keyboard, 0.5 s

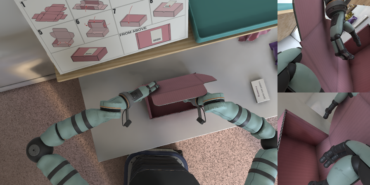R 158 1106 93, -10 99 9, -91 -12 40, 39, tips 13 14 104, 18 66 105, 4 65 105. L 38 1057 106, 32 92 23, -77 39 -51, 70, tips 13 4 103, 18 -82 105, 3 -74 105. Base. Camera 1184, 0 100 9, 100 0 0

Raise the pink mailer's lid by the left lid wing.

R> d12 r12 k1 q1 j2 L> d5 f9 s3 q1 j1 x14 thumb 0 -15 1 index -1 10 1 middle 0 4 -1
